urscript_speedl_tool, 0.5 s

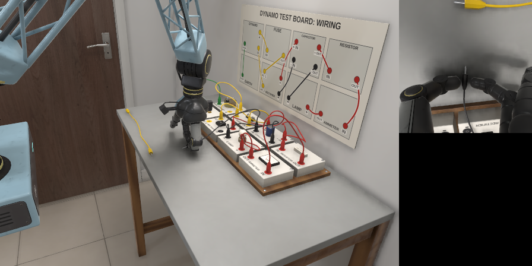R -29 489 874, -6 100 5, -30 -7 95, 17, tips 0 -22 157, 30 122 159, 0 19 160, -30 124 157. Camera 503, 0 46 89, 100 0 0

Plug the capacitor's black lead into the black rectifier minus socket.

speedl(in_tool([0.000, 0.000, 0.000, 0.00, 0.00, 0.00]), a=5)
rq_move(247)
set_thumb([0.000, 0.010, 0.002])
set_index([0.000, -0.002, 0.002])
set_middle([0.000, -0.016, 0.001])
set_ring([0.000, 0.000, 0.000])
